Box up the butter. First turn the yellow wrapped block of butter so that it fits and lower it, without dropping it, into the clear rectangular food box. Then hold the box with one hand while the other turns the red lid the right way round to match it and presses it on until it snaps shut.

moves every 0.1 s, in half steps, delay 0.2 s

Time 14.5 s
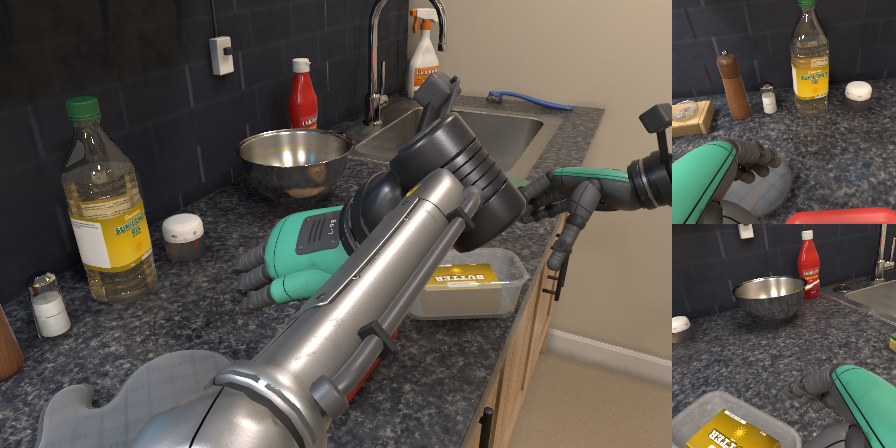C527 R558581402431571487472491596096t515487623i521605624m504606625r488607622l472604602e652494352 L496570357507587549596507474096t515518620i521389621m504389623r487388619l472391599e482531247

R517528500486530514500 L517562551494518517500
R515524501487524511500 L513546536495512515500
R508514499492514507500 L507526519498506507500e513502518
Le505496507
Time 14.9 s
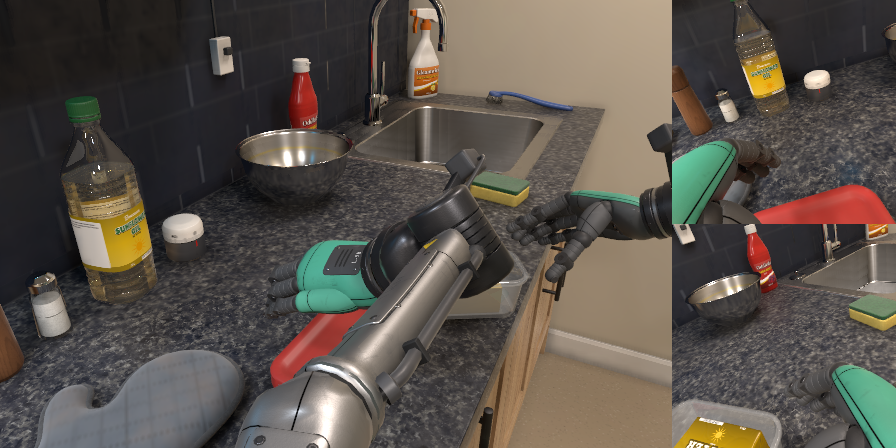C527 R561586403422562496494499600096t515487623i521605624m504606625r488607622l472604602e649494354 L500584369501591542590517459096t515518620i521389621m504389623r487388619l472391599e488537258

R499500498 L497498499500500500500
hold
hold
L500500500
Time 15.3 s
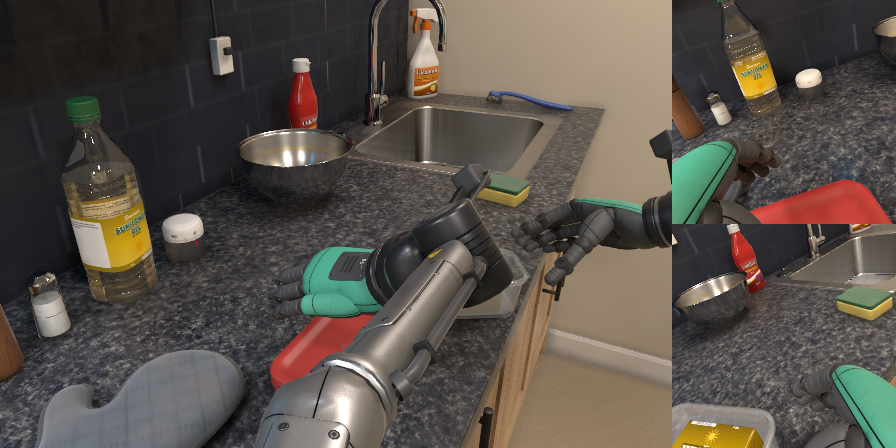C527 R562587402420560498498502600096t515487623i521605624m504606625r488607622l472604602e649495355 L500587371500591541589519458096t515518620i521389621m504389623r487388619l472391599e490537261

Rr499497501
Ri501501500m501500501r499474500l500490505 L500500500
Ri502501500m502500500r501444484l504460505
Ri502501500m502500500r502442458l507438483
Ri502500500r502464446l506450458
